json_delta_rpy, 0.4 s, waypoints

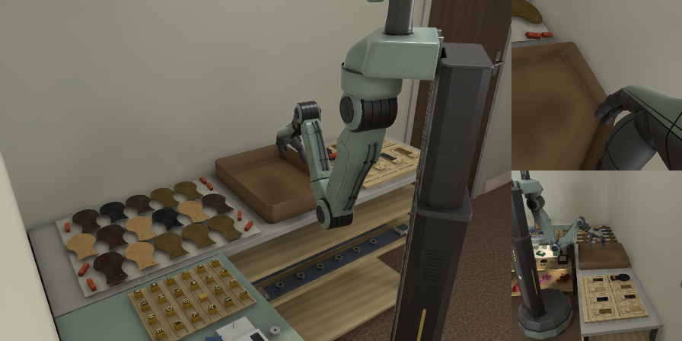R 369 -418 160, -17 -30 -94, 82 -57 3, 99, tips 20 -3 148, 31 115 150, 8 115 150, -14 48 80. Base. Camera 15 1090 879, 29 -84 -45, -95 -31 -2

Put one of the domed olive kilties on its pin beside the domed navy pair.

{"arm": {"position": {"x": -2.5, "y": 0.2, "z": 0.9}, "rotation": {"roll": 0.0, "pitch": -0.3, "yaw": 0.0}, "thumb": {"thumb_x": 0.1, "thumb_y": -0.3, "thumb_z": 0.0}, "index": {"index_x": 0.0, "index_y": 0.1, "index_z": 0.0}, "middle": {"middle_x": 0.0, "middle_y": -0.5, "middle_z": 0.0}, "ring": {"ring_x": 0.0, "ring_y": 0.0, "ring_z": 0.1}}, "base": {"forward": 4.7, "left": 0.0, "turn_left": 1.2}}
